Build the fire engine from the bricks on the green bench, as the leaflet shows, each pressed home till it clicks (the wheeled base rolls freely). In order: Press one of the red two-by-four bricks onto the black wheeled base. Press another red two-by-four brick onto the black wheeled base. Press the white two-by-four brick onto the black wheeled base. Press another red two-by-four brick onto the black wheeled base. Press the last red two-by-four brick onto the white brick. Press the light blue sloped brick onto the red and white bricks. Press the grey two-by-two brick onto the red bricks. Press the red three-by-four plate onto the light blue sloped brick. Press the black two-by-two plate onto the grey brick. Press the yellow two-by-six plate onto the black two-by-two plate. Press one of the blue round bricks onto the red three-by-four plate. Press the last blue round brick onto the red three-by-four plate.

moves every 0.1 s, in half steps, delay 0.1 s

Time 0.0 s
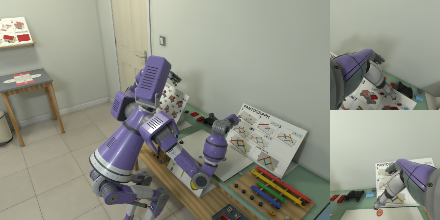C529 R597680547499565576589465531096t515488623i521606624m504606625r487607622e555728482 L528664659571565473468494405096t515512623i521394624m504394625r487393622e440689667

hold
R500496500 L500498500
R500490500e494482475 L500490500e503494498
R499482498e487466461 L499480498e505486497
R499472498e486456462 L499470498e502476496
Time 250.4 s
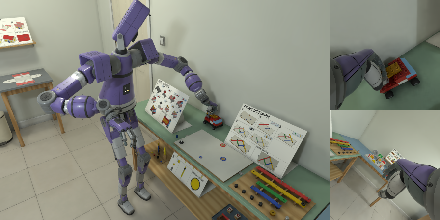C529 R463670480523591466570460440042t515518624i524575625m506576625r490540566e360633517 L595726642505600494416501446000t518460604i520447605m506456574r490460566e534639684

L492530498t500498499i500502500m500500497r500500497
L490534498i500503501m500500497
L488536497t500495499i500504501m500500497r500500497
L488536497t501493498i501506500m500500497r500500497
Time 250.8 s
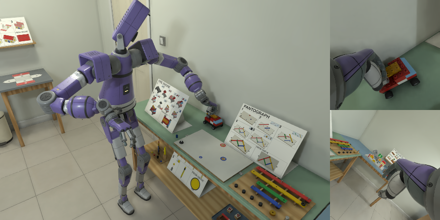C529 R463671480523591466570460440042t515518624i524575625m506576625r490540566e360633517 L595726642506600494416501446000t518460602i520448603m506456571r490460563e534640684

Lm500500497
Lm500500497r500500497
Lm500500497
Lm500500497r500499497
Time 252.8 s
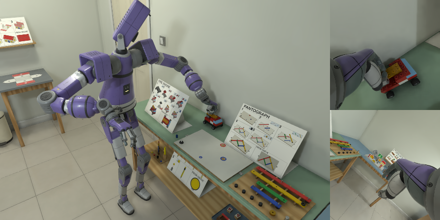C529 R463670480523591466570460440042t515518624i524575625m506576625r490540566e360633517 L595724642504600494416500446000t518462606i519444608m506456570r490459564e534638685

L500488502t500507500i499494500m500500502
L500470502500500498500t500512500i499488500m500500502
L496448507500500492500t499512502i498488500m500500502
L493432515500500484500m500500502
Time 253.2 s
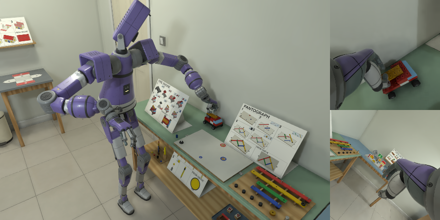C529 R463670480523591466570460440042t515518624i524575625m506576625r490540566e360633517 L594718643506600494416502446013t517472607i517433608m506456573r490460566e534634688

L483416523502500474500t500503500
L472408523507500469500t500501499
L467412519509500467500
L466420515509500469500
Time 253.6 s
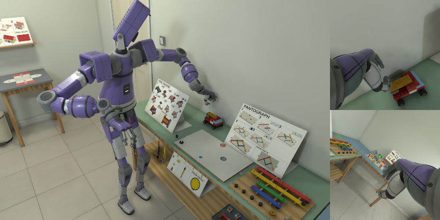C529 R463670480523591466570460440042t515518624i524575625m506576625r490540566e360633517 L590698648528596497418522447017t517475607i517430608m506456574r490460566e531622697

L473438512507500477500
L479456510505500485500
L489478506504500491500
hold
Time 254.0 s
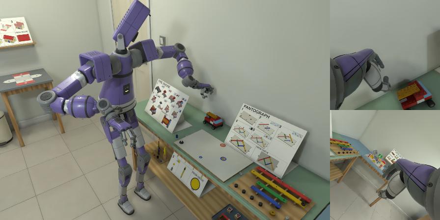C529 R463670480523591466570460440042t515518624i524575625m506576625r490540566e360633517 L586688650541591501422535448017t517475607i517430608m506456574r490460566e529617700

hold
hold
hold
B500500501
B498499507
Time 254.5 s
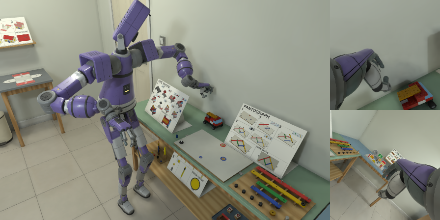C529 R463670480523591466570460440042t515518624i524575625m506576625r490540566e360633517 L586688650541591501422535448017t517475607i517430608m506456574r490460566e529617699

B496499517
B493498528
B491497539
B488496549
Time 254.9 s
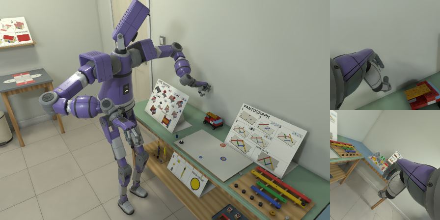C529 R471670484525591468574460446042t515518624i524575625m506576625r490540566e365633513 L581688663541591504427535442017t517475607i517430608m506456574r490460566e520617708

B486495557
B485494564
B483494571
B482494575
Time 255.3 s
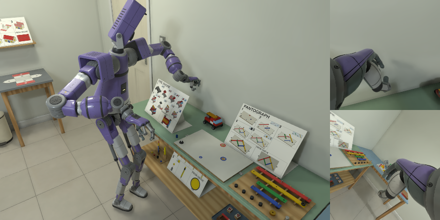C529 R489670496531591473583460461042t515518624i524575625m506576625r490540566e379633504 L563688692539591512439535429017t517475607i517430608m506456574r490460566e495617725

B481493579
B482493579
B482493578
B482493578
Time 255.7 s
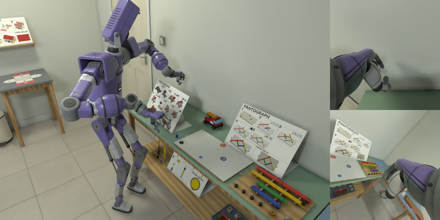C529 R508670515536591481590460481042t515518624i524575625m506576625r490540566e399633498 L533688723535591521457535417017t517475607i517430608m506456574r490460566e459617739

L500500500 B482493576
B483494570
B484494565
B486495558
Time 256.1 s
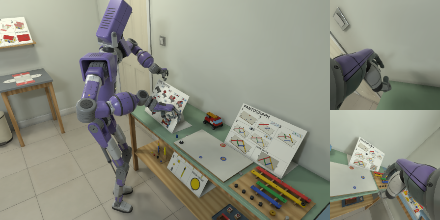C529 R520670536539591489592460501042t515518624i524575625m506576625r490540566e418633496 L501688745530591528476535410017t517475607i517430608m506456574r490460566e425617744

B488496550
B491497541
B493498531
B495499519
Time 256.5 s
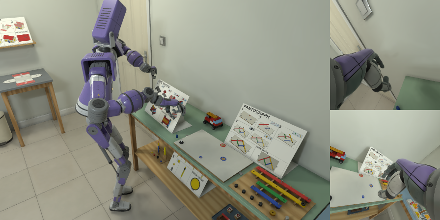C529 R525670549541591494591460513042t515518624i524575625m506576625r490540566e429633496 L479688754527591531488535407017t517475607i517430608m506456574r490460566e405617744

B498499508
hold
hold
hold
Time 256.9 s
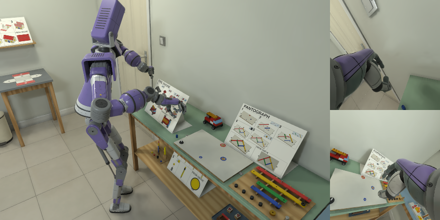C529 R526670551541591495591460514042t515518624i524575625m506576625r490540566e430633496 L477688754526591532489535407017t517475607i517430608m506456574r490460566e403617744

hold
hold
hold
hold
L496516502498502501500
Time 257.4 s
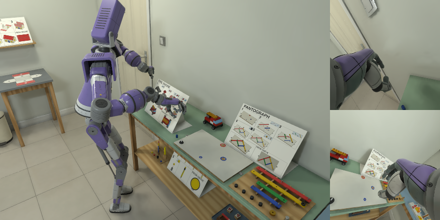C529 R526670551541591495591460514042t515518624i524575625m506576625r490540566e430633496 L477688755526591532489535407017t517475607i517430608m506456574r490460566e403617744

L493536504494504501500
L492560506489504501500
L489576508488506502500
L488590511485506501500
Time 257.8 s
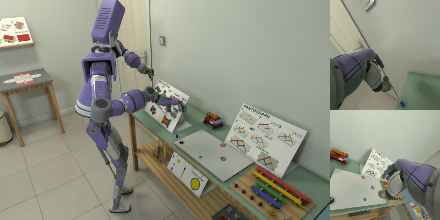C529 R526670551541591495591460514042t515518624i524575625m506576625r490540566e430633496 L476698755526593526486530406017t517475607i517430608m506456574r490460566e403619743

L487600509480506501500
L492604506479502502500
L497602504477500503500
L504594498476498506500
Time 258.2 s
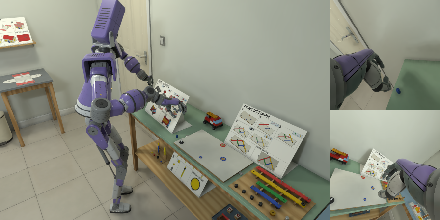C529 R526670551541591495591460514042t515518624i524575625m506576625r490540566e430633496 L474719757524596512483516403017t517475607i517430608m506456574r490460566e405628742

L508580494477496508500
L508558494483496507500
L506540494491498505500
L504520498
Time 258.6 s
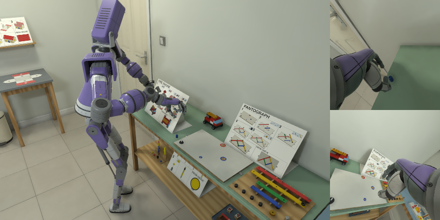C529 R526670551541591495591460514042t515518624i524575625m506576625r490540566e430633496 L475735755519598498485501401017t517475607i517430608m506456574r490460566e408637739

L500506500498500501500
L500500500
hold
hold
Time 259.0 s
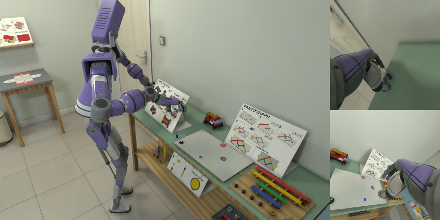C529 R526670551541591495591460514042t515518624i524575625m506576625r490540566e430633496 L475736755519598497485500401017t517475607i517430608m506456574r490460566e408638739

hold
L501512497
L501524497
L502530499
L500526500t500497500i500503500
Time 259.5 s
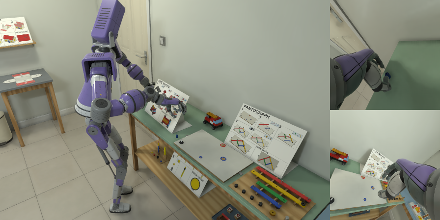C529 R526670551541591495591460514042t515518624i524575625m506576625r490540566e430633496 L476740754519598497485500401017t517475607i517430608m506456574r490460566e409641738

L500522500t501495500i501505500e511514494
L498518501i501505500e511510494
L500510500i501505500
L500504500i501505500
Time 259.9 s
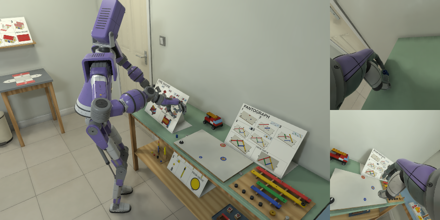C529 R526670551541591495591460514042t515518624i524575625m506576625r490540566e430633496 L476744754519598497485500401010t518471607i518435608m506456574r490460566e411643736

Lt500499500i501505500
Lt499498500i500505500
Lt500497500i500505500
Lt500496500i500503500
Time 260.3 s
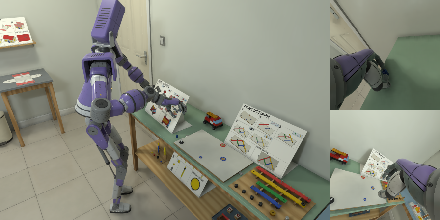C529 R526670551541591495591460514042t515518624i524575625m506576625r490540566e430633497 L476745754519598497485500401006t517469607i518441608m506456574r490460566e411643736

Lt500499498i500502498
Lt501497498i501504497m500500498r500500498
Lt501495497i501506496m500500497r500500497
Lm500500497r500500497
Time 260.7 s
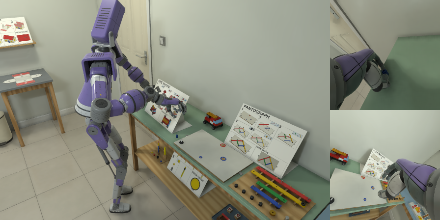C529 R526670551541591495591460514042t515518624i524575625m506576625r490540566e430633497 L476745754519598497485500401004t518468606i518442608m506456573r490460565e411643736

Lt500494498i501507497m500500497r500500497
Lm500500497r500500497
L500496500m500500497r500500497
L500484500
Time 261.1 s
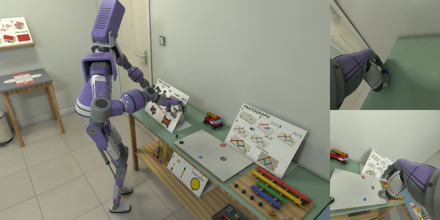C529 R526670551541591495591460514042t515518624i524575625m506576625r490540566e430633497 L476745754519598497485500401003t518467606i518442608m506456569r490460562e411643736

L503468501t500495497m500500497r500499497
L518454504498496496500
L535442506496494493500m500500497r500499498
L552436508495492491500
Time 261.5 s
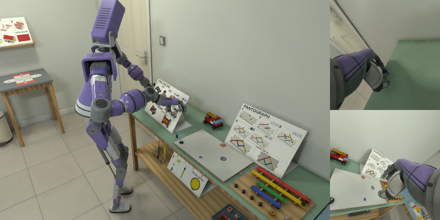C529 R526670551541591495591460514042t515518624i524575625m506576625r490540566e430633497 L478737755521598496486499401003t518467606i518442608m506456566r490459558e410638739

L562430510495490491500m500499498r500499498
L562426510502492490500
L558418507509496491500
L548414501517500493500
